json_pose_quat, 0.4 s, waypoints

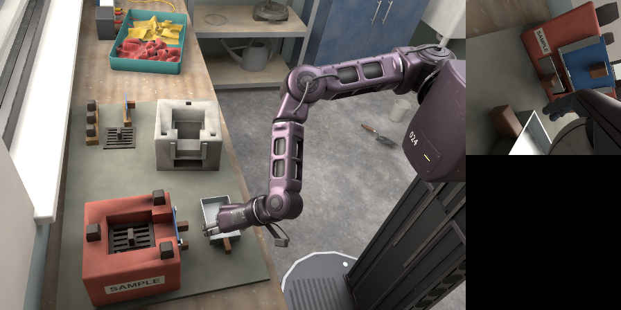R 535 21 58, 6 -43 -90, 99 14 0, 81, tips 13 -11 103, 20 89 104, 5 90 105, -9 33 56, -18 32 50. Base. Camera 654 516 815, -15 -70 -70, -99 11 11
{"arm": {"position": [0.535, 0.021, 0.058], "rotation": [0.170, 0.638, 0.737, -0.147], "gripper": 0.081, "thumb": [0.013, -0.011, 0.103], "index": [0.020, 0.089, 0.104], "middle": [0.005, 0.090, 0.105], "ring": [-0.009, 0.033, 0.056], "little": [-0.018, 0.032, 0.050]}, "base": [0.000, 0.000, 0.000]}

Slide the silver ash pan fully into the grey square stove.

{"arm": {"position": [0.536, 0.019, 0.031], "gripper": 0.076, "thumb": [0.013, -0.006, 0.104], "index": [0.020, 0.081, 0.105], "middle": [0.005, 0.085, 0.105], "little": [-0.018, 0.032, 0.051]}}
